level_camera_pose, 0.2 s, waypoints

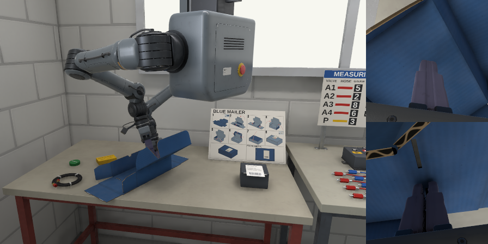R -124 577 1346, 28 94 -20, 58 0 82, 7. L -142 448 1151, 30 93 -21, -13 26 96, 0. Base. Camera 599, 0 26 97, 100 0 0
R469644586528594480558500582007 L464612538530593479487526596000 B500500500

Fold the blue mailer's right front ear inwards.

R470646586528594480557500582006 L451609542527594482476525594000
